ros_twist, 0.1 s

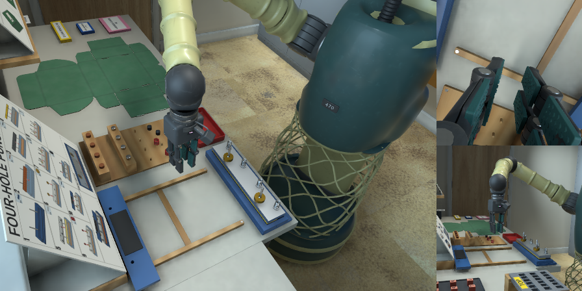R 738 -127 118, 0 0 -100, 99 -11 0, 24. Base. Camera 1132 301 756, -55 -45 -70, -70 71 11

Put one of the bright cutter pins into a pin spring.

twist: {linear: {x: 0.111, y: -0.213, z: -0.013}, angular: {x: -0.01, y: -0.01, z: 0.05}}
gripper: {position: 0.024}
cmd_vel: {linear: {x: 0.000, y: 0.000}, angular: {z: 0.00}}
